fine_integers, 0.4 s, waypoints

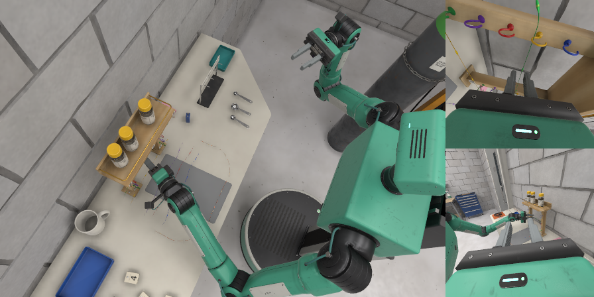R 428 -246 1306, 44 90 -7, 90 -43 7, 35. L 763 198 1026, 93 -36 -10, 12 2 99, 17. Base. Camera 425 449 2044, 10 -38 -92, -89 -45 9
42850,-24551,130572,-15795,-10715,-15354,3501,76259,19756,102598,14129,10302,8569,1677,0,0,0

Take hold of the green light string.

42848,-24526,130579,-15769,-10719,-15366,3501,76245,19829,102621,14097,10287,8572,1077,-21,-14,-1
